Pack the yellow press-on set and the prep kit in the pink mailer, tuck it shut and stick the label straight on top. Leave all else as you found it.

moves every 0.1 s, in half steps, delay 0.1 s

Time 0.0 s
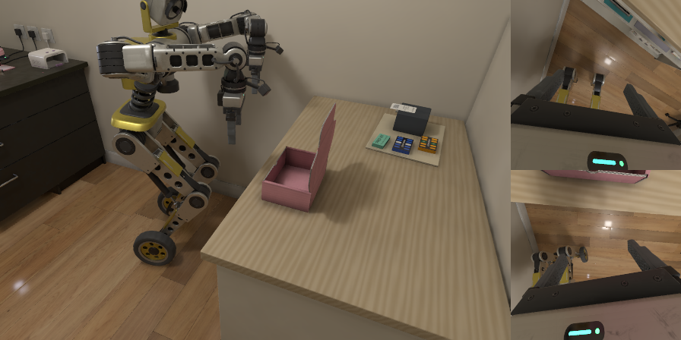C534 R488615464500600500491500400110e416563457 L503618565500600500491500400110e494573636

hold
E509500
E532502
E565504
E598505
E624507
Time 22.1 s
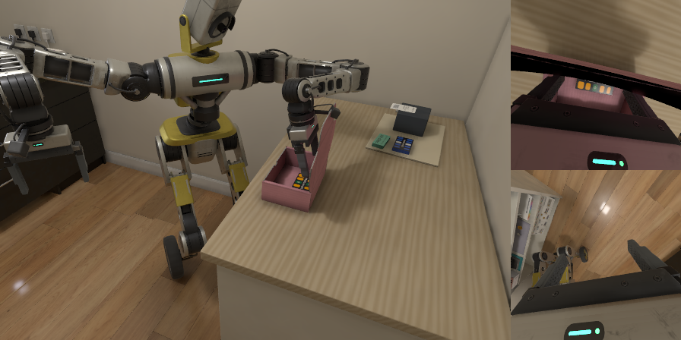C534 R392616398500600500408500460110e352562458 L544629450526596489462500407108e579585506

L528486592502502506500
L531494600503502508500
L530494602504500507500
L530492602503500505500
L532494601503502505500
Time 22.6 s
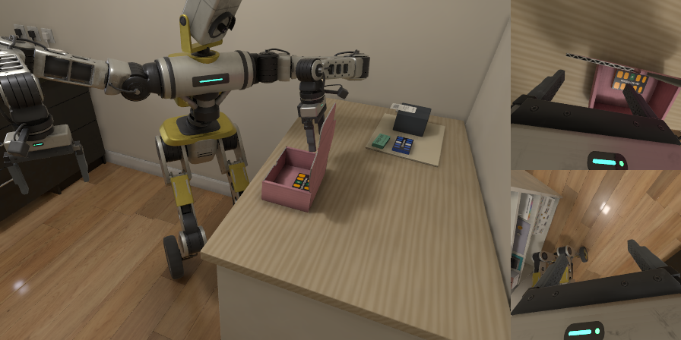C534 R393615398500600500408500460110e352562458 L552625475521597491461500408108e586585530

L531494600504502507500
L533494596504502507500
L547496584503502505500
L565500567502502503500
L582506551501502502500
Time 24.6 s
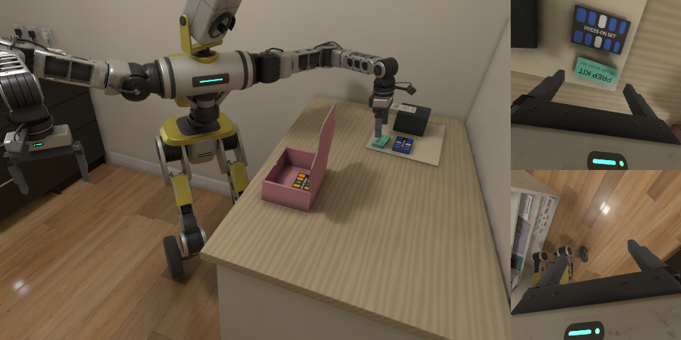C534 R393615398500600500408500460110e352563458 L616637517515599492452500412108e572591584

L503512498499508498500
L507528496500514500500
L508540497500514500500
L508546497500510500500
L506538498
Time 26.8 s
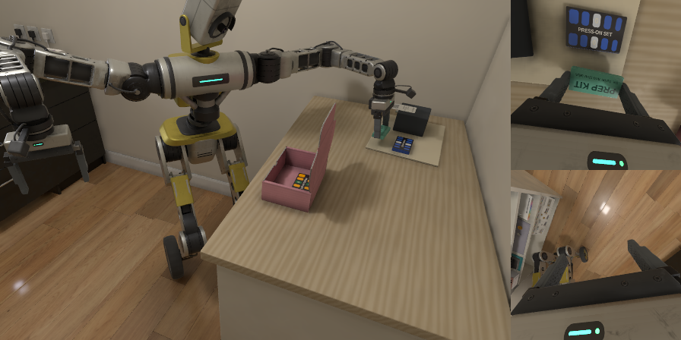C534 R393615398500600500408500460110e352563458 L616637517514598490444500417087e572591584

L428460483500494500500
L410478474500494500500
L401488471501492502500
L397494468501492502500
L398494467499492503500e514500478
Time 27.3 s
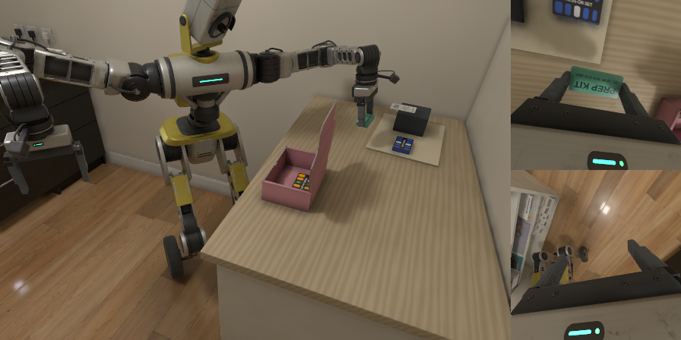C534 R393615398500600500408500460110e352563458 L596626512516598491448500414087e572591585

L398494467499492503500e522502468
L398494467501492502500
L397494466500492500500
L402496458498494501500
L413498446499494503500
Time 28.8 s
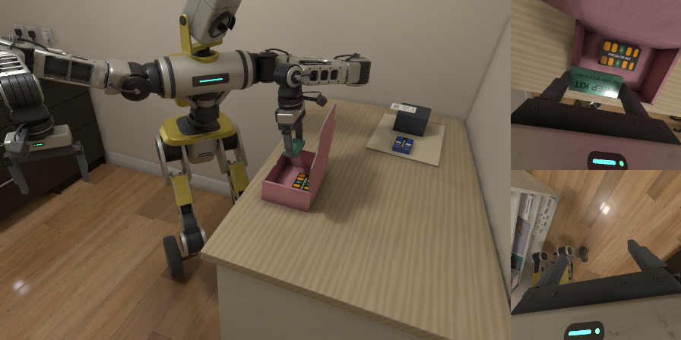C534 R393615398500600500408500460110e352563458 L531627462516598494461500408087e580582508

L475502464
L490502485
L498502497500500500500
hold
hold
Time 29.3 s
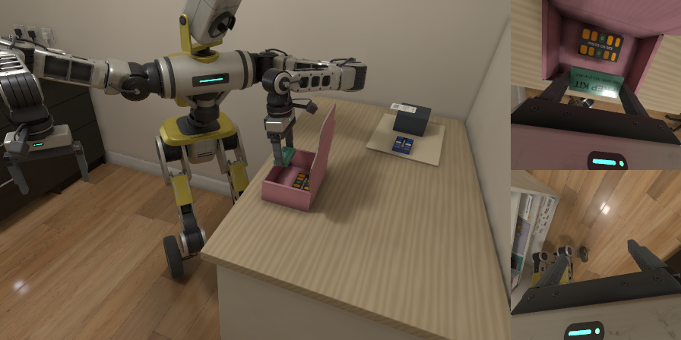C534 R393615398500600500408500460110e352563458 L524628453516598493462500407087e574582498

L506518498
L511538498
L511560498
L506574498
L504570499
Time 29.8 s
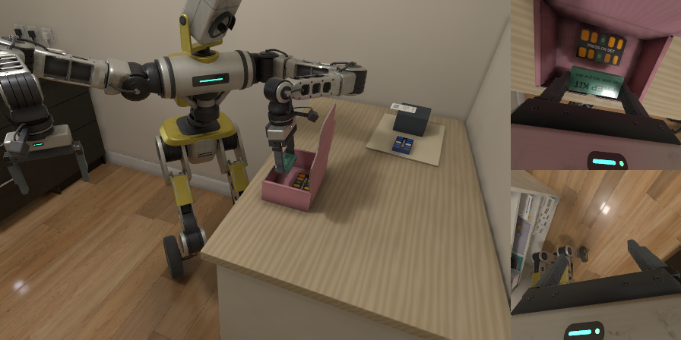C534 R393615398500600500408500460110e352563458 L526635453516598494462500407087e575586499

L504556499
L502536499
L500520500
L500508500
L500502500
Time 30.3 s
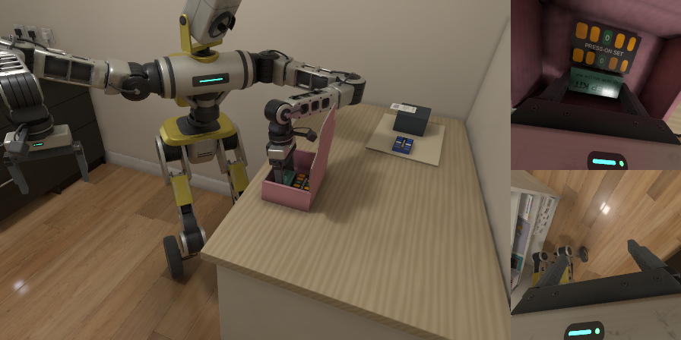C534 R393615398500600500408500460110e352563458 L527649453516598494462500407087e575593500

L500500500
hold
L500500500500498500517
hold
L500500500500500500500
hold
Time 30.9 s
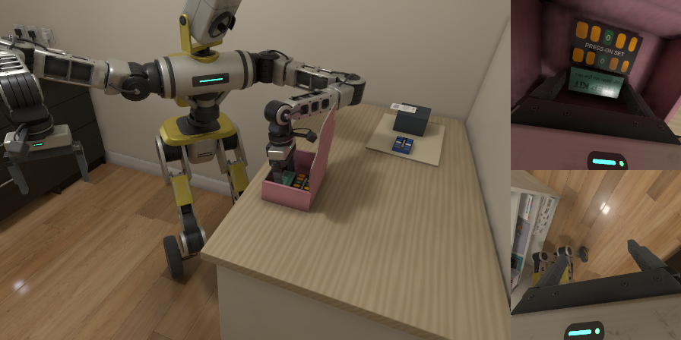C534 R393615398500600500408500460110e352563458 L527649453516598494463500407104e575593500

R501502502500500500491
R502512511 L500494500e499492498
R501524523500500500480 L500484500e499486498
R501542540 L500470500e499480498
R501556552500500500478 L500460500500500500496
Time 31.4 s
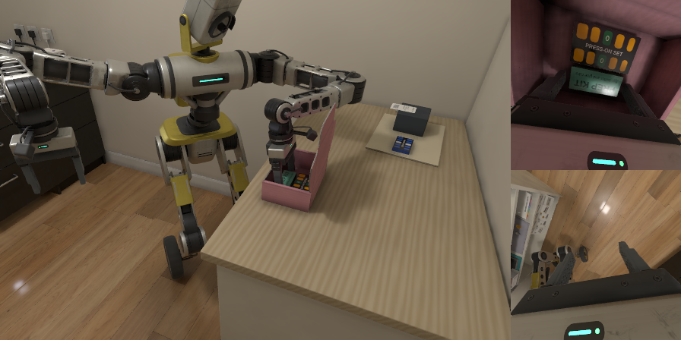C534 R393619401500600500408500460081e350565459 L527647453516598494463500407104e576592500

R504550545 L500464500
R505534533e483554511 L499470498501500502500
R503528527e490508517 L500476500
R502526525 L500476500501500502500
R501530531500500500480 L498474501501500504493
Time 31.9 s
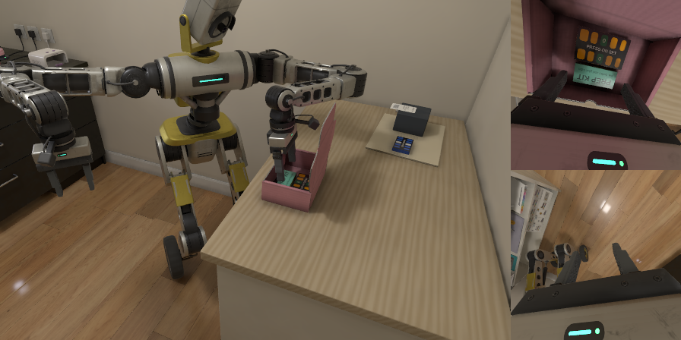C534 R394629411500600500408500460059e344580463 L527639453515599494463500407100e576588500

R503546544 L498466501502500506500
R504554553500500500491 L498462501503500508500
R503546544 L498468501
R503530529 L500480500502500503500
R502514513502500499500
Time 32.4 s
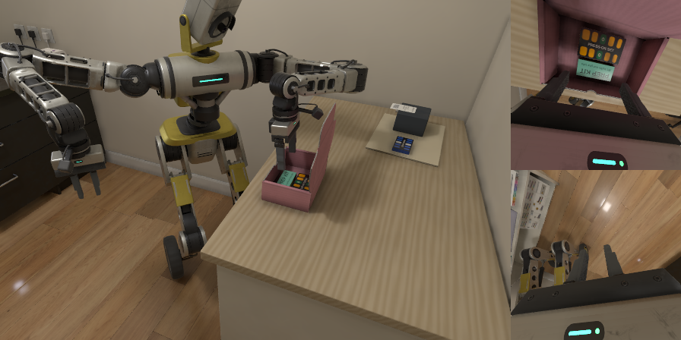C534 R395642423500600499408499460030e343569470 L526630453510599495463500407093e576584501

R501504504 L500498500501500502497
L500500500500500500500
hold
hold
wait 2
R500492500e500492500 L500492500e500490500
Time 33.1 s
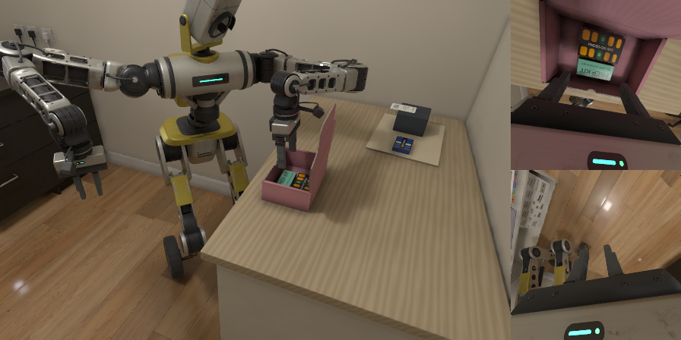C534 R395643424500600500408500460030e343569471 L526629453510599496463500407090e576584501

R500478500e500478500 L500478500e500476500
R500462500e500464500 L500464500e500464500
R500452500e500456500 L500454500e500456500
R500444500e501452502 L500444500e499450498
R500448500e501452502 L500446500e499450498
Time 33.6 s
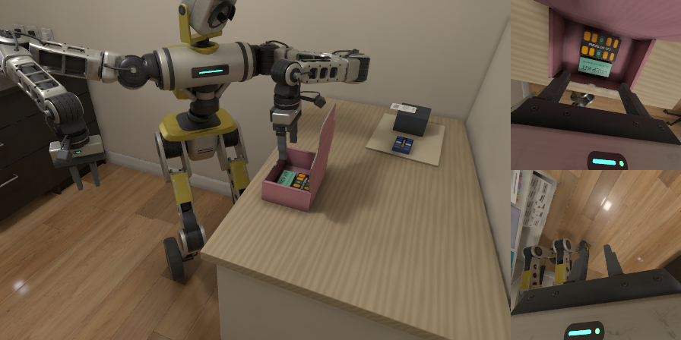C534 R395634424500600500408500460030e343562471 L526620453510599496463500407090e576577501

R500456500e500456500 L500454500e500456500
R500458500e500456500 L500458500e500458500
R500458500e500458500 L500460500e500458500
R500458500e500458500 L500460500e500458500
R500460500e500460500 L500460500e500458500
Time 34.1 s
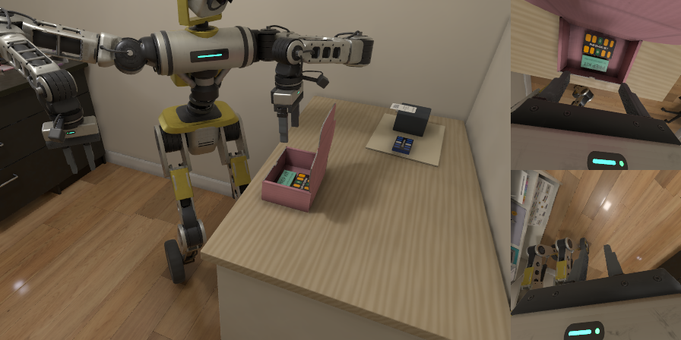C534 R395621424500600500408500460030e343549471 L526607453510599496463500407090e576564501

R500462500e500460500 L500462500e500460500
R500464500e500460500 L500462500e500462500
R500470500e501464497 L500470500e500466500
R500482500e499474496 L500482500e500476500
hold
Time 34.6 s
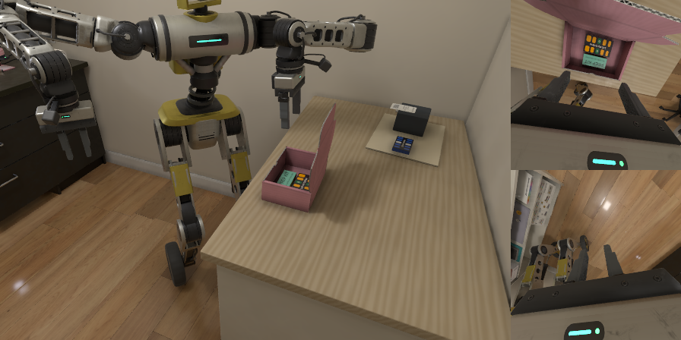C534 R395612424500600500408500460030e344539471 L526598453510599496463500407090e576554501

L500500500
R500500500
hold
hold
B499500504
B498500513
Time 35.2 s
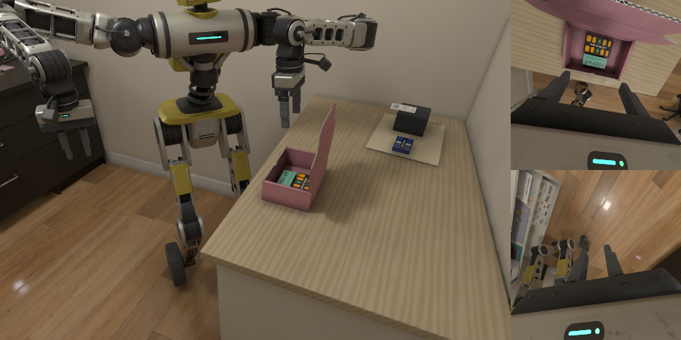C534 R395612424500600500408500460030e343537470 L526598453510599496463500407090e576553501

B496500527
R502498499 L501500502 B493500541
B491500553
R503500501 B490499563
L501500502 B490499569
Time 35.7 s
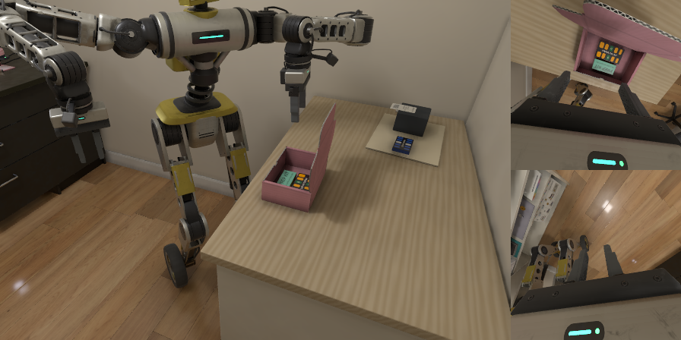C534 R404612420500600500413500451030e350538460 L532598462510599497472500404090e577553518

B489499573
B489499574
B489499572
B490499566
B491500558
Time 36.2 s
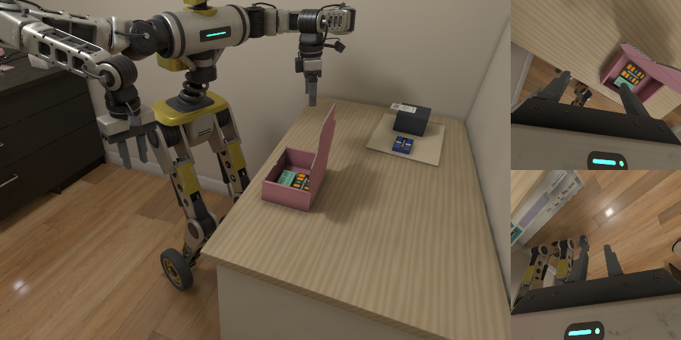C534 R435612415500600500430500428030e369538438 L545598492510599500501500400090e573553555

B493500547
B495500535
L500498498 B497500521
R498500498
L500500496
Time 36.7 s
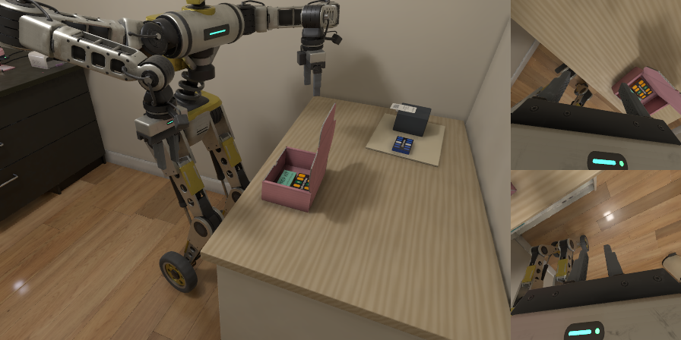C534 R451612416500600500442500418030e383538429 L548598510510599501516500401090e565553577

R498500500
L500500500
hold
hold
hold
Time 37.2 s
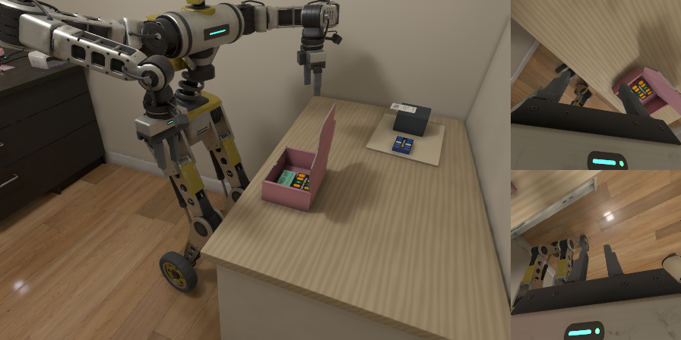C534 R451612416500600500443500418030e383537429 L548598510510599502517500401090e565553576

E496502
E476511
E445525
E415538
E398545
E402544
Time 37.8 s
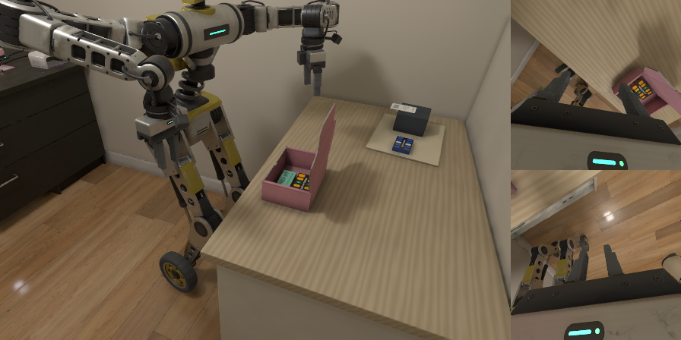C534 R451612416500600500443500418030e383537429 L548598510510599502517500401090e565553577

E427533
hold
hold
hold
hold
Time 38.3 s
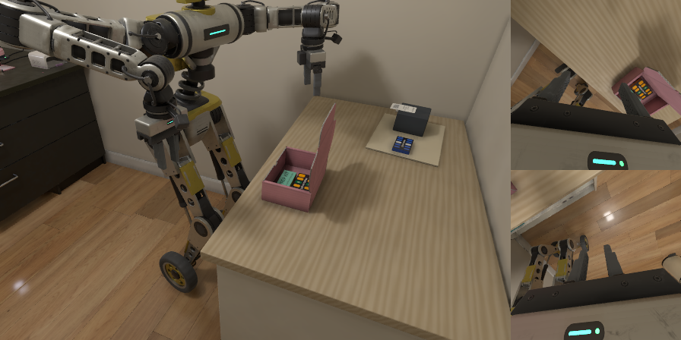C534 R451612416500600500443500418030e383537429 L548598510510599502517500401090e565553577

hold
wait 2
R515500497501492497500 L504502495499512498497
R533498495503482493500 L509504489495524496491
R553498493504468488500 L515508480491538494500
R571498490504458485500 L519508475489550491494
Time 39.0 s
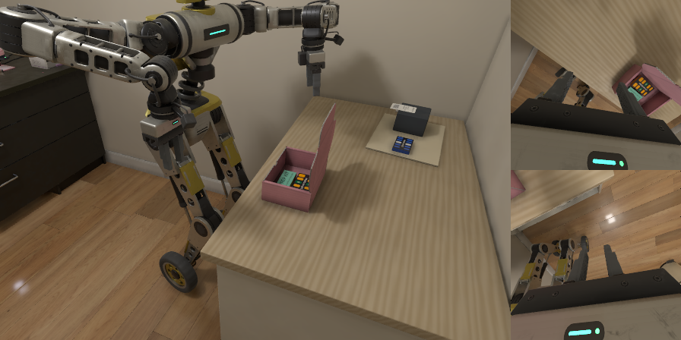C534 R456611415503600502451503413030e384541427 L549598508512599498504497400081e565553577

R580498489504454485500 L520508472489554491500
R581498488505454482500 L520508472487556492494
R580496489505454482500 L520510472487556492500
R581494491505454482500 L518510473488556489494
R581496491505454482500 L517508472488554489500e500508517
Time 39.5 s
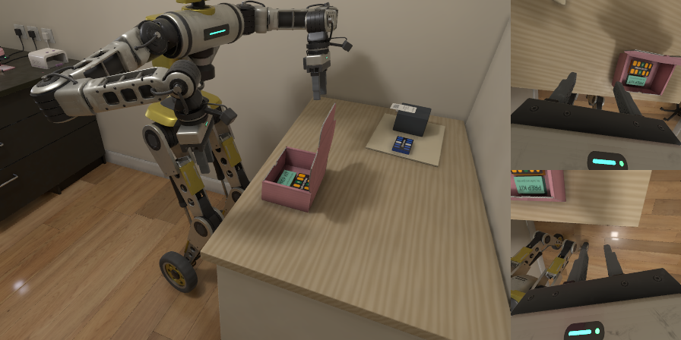C534 R475611413516598510488512401030e397573419 L554601501515597481459489409069e566557580

R581496491505454482500 L517508472487554492494e500506517
R579496492503454483500 L518508473487556492500
R579496492503454483500 L516510474489556491494
R578496490505454482500 L516508474488556489500
R576496492505452482500 L514506474486556490494
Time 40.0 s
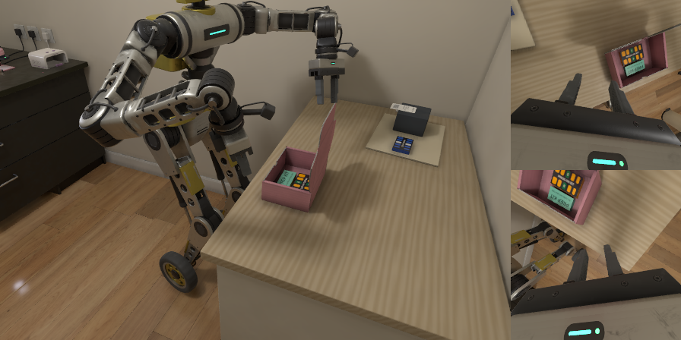C534 R499609410524594525537515408030e420585416 L559603493508593463416486448051e565560584

R578496493505452482500e580486497 L514508474487556492500
R576496492505454482500e578476498 L515508475489556491494
R577494489505456482500 L515508475488556489500
R575494490505456482500 L513508477486554490494
R573496489503456483500 L511508478487552492500
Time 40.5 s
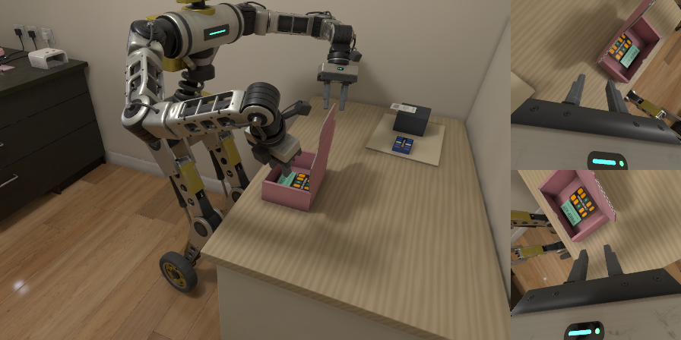C534 R520608408524588541575510434030e443582416 L563605486493587452400491498032e565564585

R568498490503458483500 L513508479489552491500
R556496493503466486500 L509506482490544492500
R540498495500476490500 L508506487493532493500
R521500495500486493500 L504502492497518495500
R508500497 L501500497499508498497
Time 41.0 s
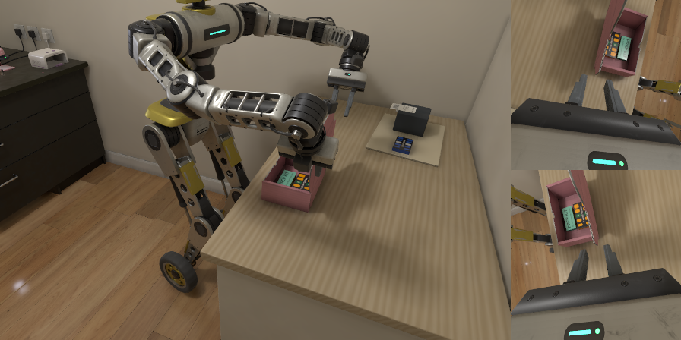C534 R534607406520584551592502462030e467571423 L566607482479584450407499537033e565569580

hold
hold
hold
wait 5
L502500499
hold
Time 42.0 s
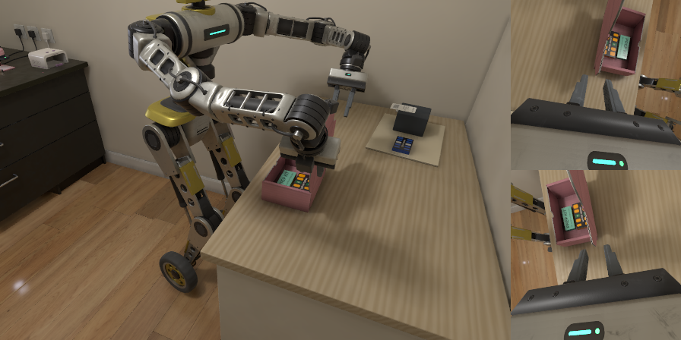C534 R535607406520584551593501462030e469569424 L566607481479584450408499538030e565569580

hold
hold
R499508506 L496508493
R501518512 L491518487e500500493
R502530518499502498500 L488530482499500498500
R503536522 L486536476
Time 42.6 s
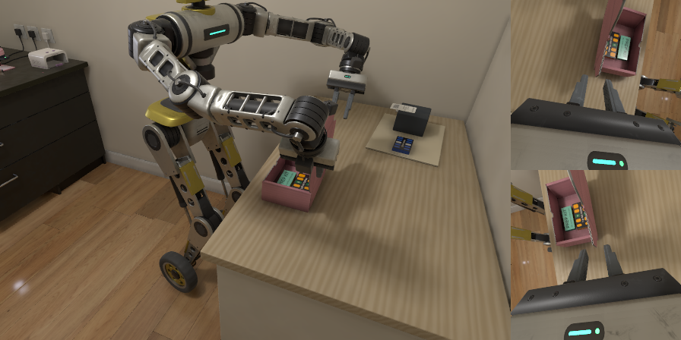C534 R535609407520584551593501462030e468571424 L565609480479584450408499538030e565569578

R506540523 L486540476
R507536522 L491538477
R507528517 L493528483
R505518511 L495518489
R503508505 L497508495
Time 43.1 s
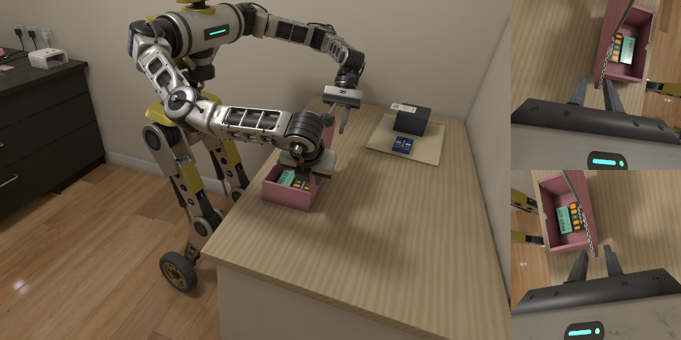C534 R536618412521584550592500461030e464580424 L562618474479584449408500538030e564573573

hold
hold
R500500500500500500470 L500500500500500500470
hold
hold
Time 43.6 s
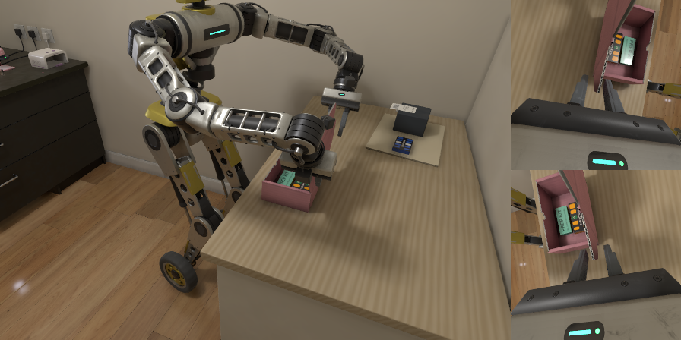C534 R536619413521584550592500461030e465580424 L562619473479584449408500538029e564574573

hold
L500500500500498500500
R497500502500508500500 L498500501500490500500
R493500504499520498500 L494500502499480498500
R488502508501534497500 L487500502499468498500
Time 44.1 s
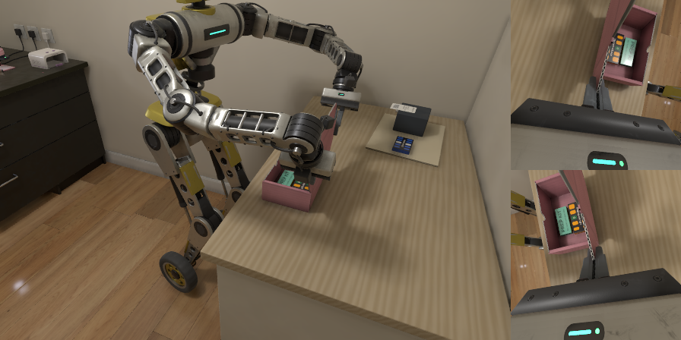C534 R536619413523584549590500457002e463581424 L561619474482584448406500534002e564574573

R485502510501542497500 L482500502499458498500
R483502511499546496500 L479502502498454497500
R485502513499546496500e424532491 L479502502498454497500
R487502513501546494500e428524493 L478504500498454497500
R487504513501546494500e434522499 L480504499497452495500
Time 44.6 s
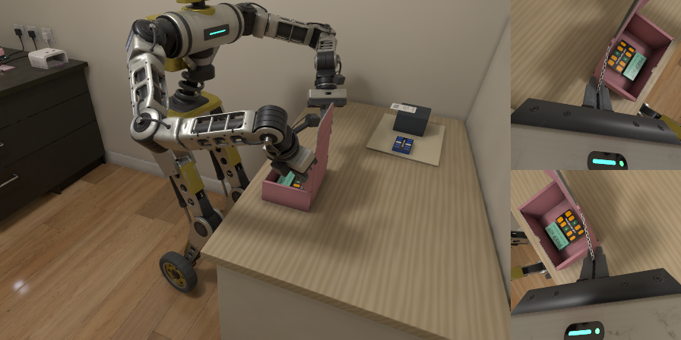C534 R532619416544583535566496425002e444592421 L557619475506583444400504495002e564573577

R488504515500546493500 L481504496497452495500
R488504515500546493500 L479504495495454496500
R490504517502546492500 L479504495495454496500e493516454
R491506518502546492500 L481504494492454496500
R492506517503546491500 L482506491492454496500
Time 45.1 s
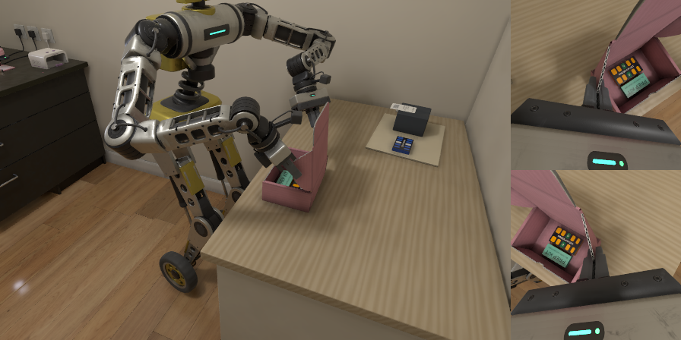C534 R529620420561579512528493404002e428597422 L552620474534578448412507452002e563577569

R492506517503544491500 L482506491491454494500
R495506518502544489500 L482506491491456494500
R496508519504544488500 L483508490489456495500
R498508518504544488500 L485508488489456495500
R498508518504542485500 L483510490486456493500e467522440
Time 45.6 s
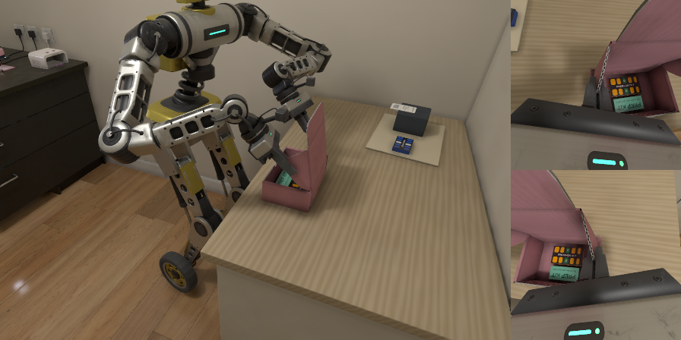C534 R528621424568572488489495401002e422604426 L548621472556572460438505422002e557585554

R497512517503538479500 L482512491484462487500
R493518514499532470500 L481518494481470479500
R491522511494520463500 L482524498480480470500
R490524510489510459500 L482528502480488463500
R490526507485504457500 L485530503480496460500
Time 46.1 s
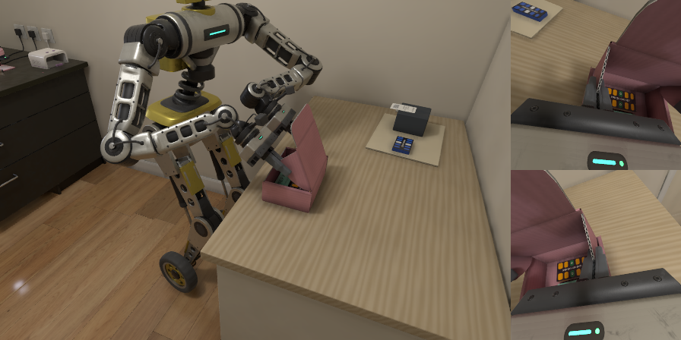C534 R526625429579550464457503410002e415615439 L543625470581550470467497406002e548591541

R489526505484502458500 L486530505483500461500
R491524504486500469500 L488526503487502467500e474518484
R495518503490500478500 L492520503491500477500e481510486
R499510503495500489500 L496514501495500489500
R501504502
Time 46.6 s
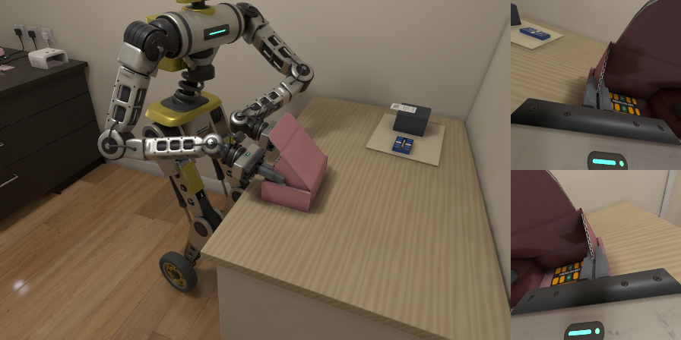C534 R523631430589520459457505410002e403624461 L541630471592521466466495406002e541597536

hold
hold
R503502501501498502514
hold
hold
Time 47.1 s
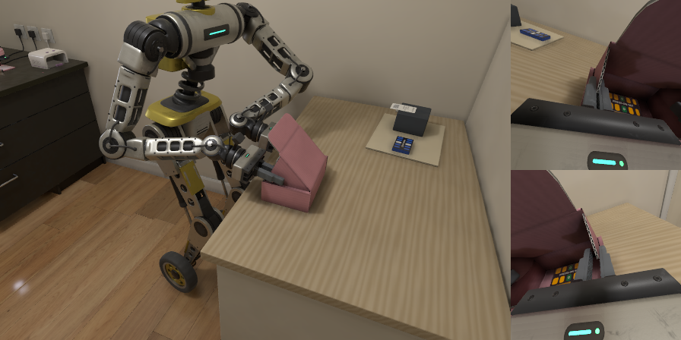C534 R523631430589518459458506410016e403625463 L541631471592518466467494406002e540597536

R502500499499500503500
R492498503
R476494511
R456490520 L498504501503500501500
R437484528
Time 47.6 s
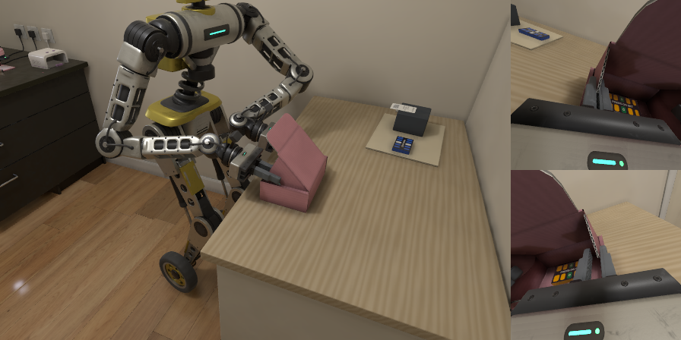C534 R521631431589519459457505410016e400624463 L541631471592518465466494406002e540597536

R443478519498492508500
R472470497493478522500e460432399
R494466477490468531500e489404348
R504464471489462537500e509380342
R507464471488460539500e522358354
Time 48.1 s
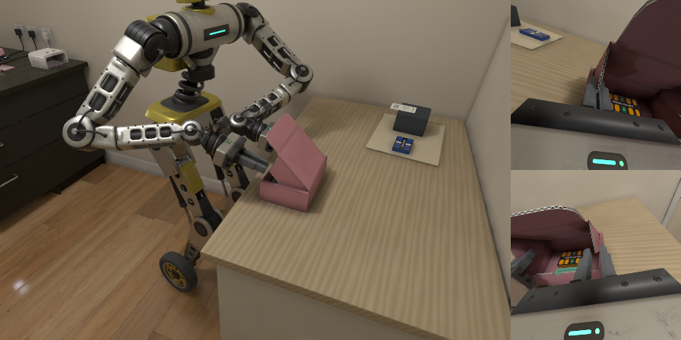C534 R511623432591533474474494404016e389609447 L540631471592518465466494406002e540597536

R505464472489464537500
R501468470489468534500
R500470468489470534500
R501468470489468534500
R505466475491466533508
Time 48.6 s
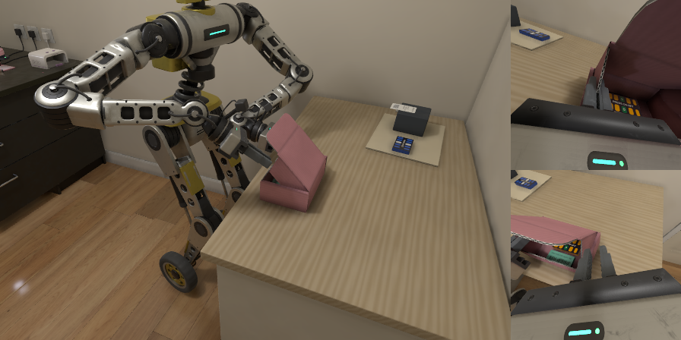C534 R512615425581558494506481402016e395577421 L540631471592518465466494406002e540597536

R509466482491462537500
R514468488489458541529
R522470497488454542500
R527474504486456543528
R531478510486456543500
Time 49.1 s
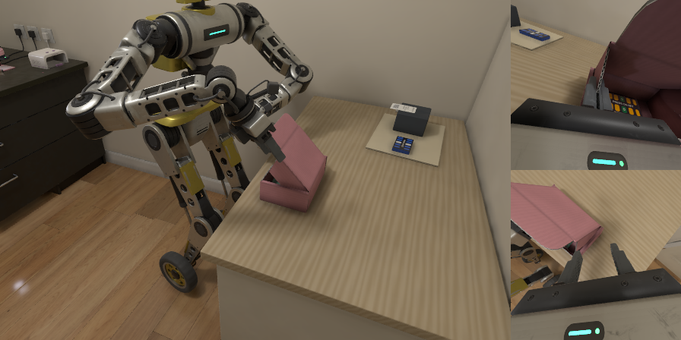C534 R515605420551585514552482416067e415580415 L540631471592518465466494406002e540597536

R533480516486458543526
R533480524485458542500
R533484531485460542500e615450516
R534494554488466535500e594436518
R533500577489472530500e585438525
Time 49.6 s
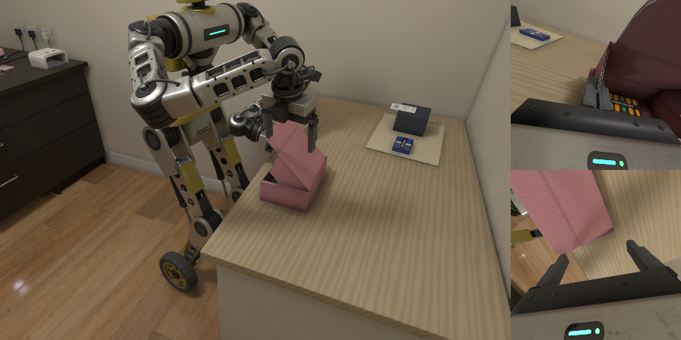C534 R524600427508599514583501444107e450573416 L540631471592518466466494406002e540597536

R533506591491474526500e580440533
R532510590492476524500e579448541
R520522561495484518500e553466532
R504536531500492510500e521486513
R490542514503498508500
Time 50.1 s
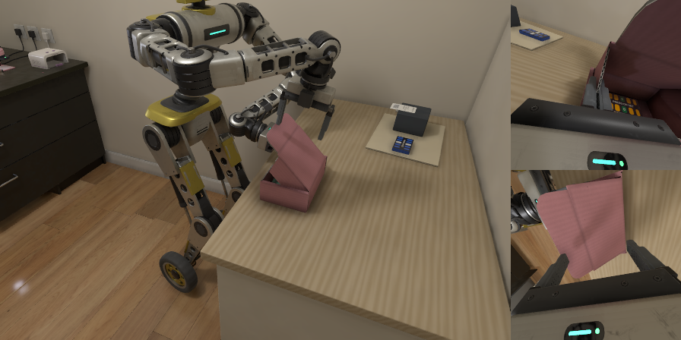C534 R532604447485599506591516462107e470559424 L540631471592518465466495406002e540597536

R482544510505500511500
R484548508506500513500
R489550505506500513500
R497550502505500511500
R503548498504502509494
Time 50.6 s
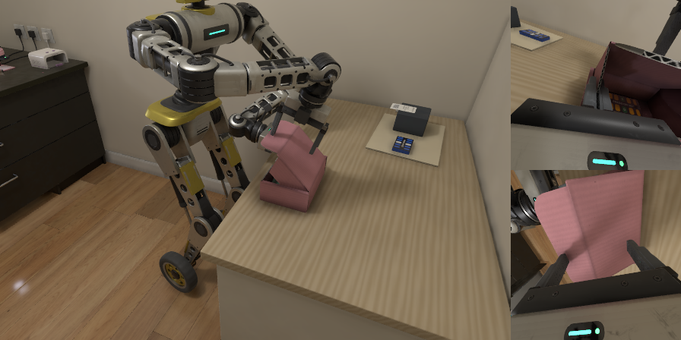C534 R528615449473596511589529464107e472563426 L540631471592517465466495406002e540597536

R508540497
R509530496498500494487
R509522496494500487500
R509516496494502485490
R509514496494502485500
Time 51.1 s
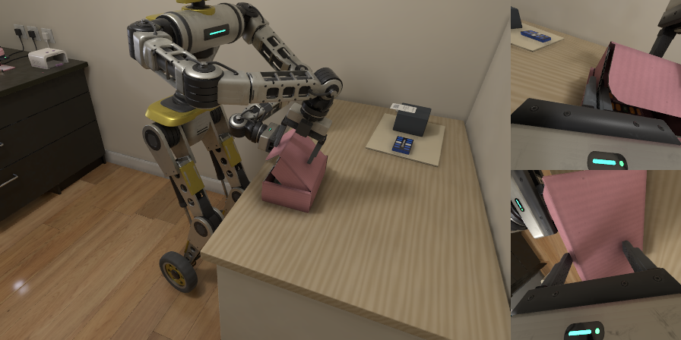C534 R529622448474596510589528464084e474567427 L541631471593517466467495406002e540597536

R509512496495500486495
R509510496495500489500
R507508496497502492500
R505508497
hold
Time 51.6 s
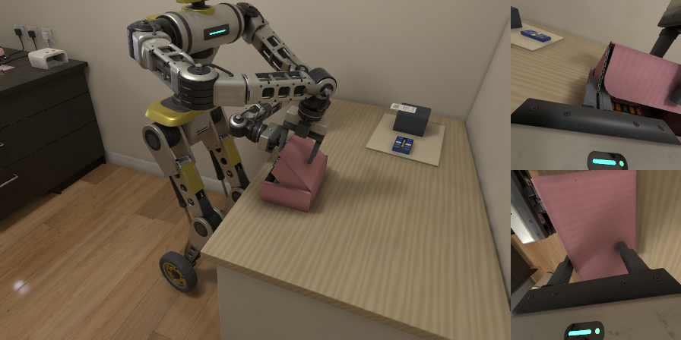C534 R531624448482598508591519463078e471567425 L541631471593517466467495406002e540597536

hold
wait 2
L499502498501502504514
hold
R502502496499500498500
hold
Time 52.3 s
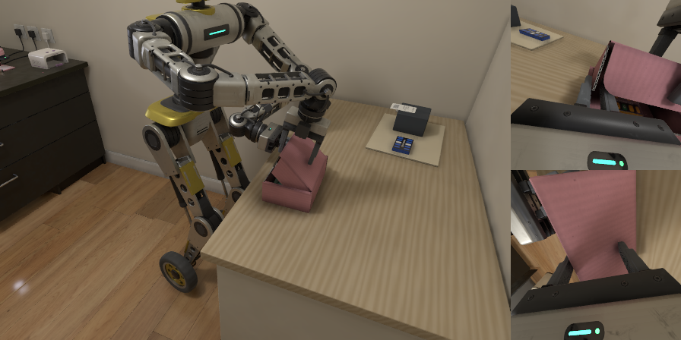C534 R531624448482598508591519462078e471567425 L540631471592519466466495406016e540597536

L492500503e493522514
L477496509e476554533
L458492516e454582546
L440488522e434590549
R499504498498500497500 L445486533e436576548
